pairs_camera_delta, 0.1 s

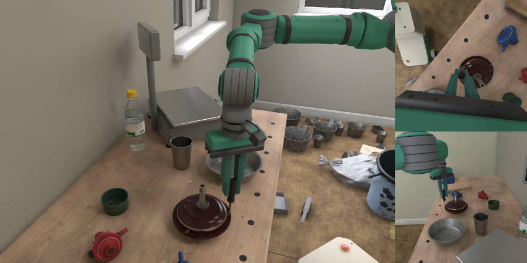R 84 144 775, 0 87 50, -96 14 -25, 17. Camera 637, 1 -87 -50

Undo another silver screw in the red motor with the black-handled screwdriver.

position x=+1 y=+0 z=+0 rotation rx=+0.2 ry=-23.9 rz=-13.6 grip=-9
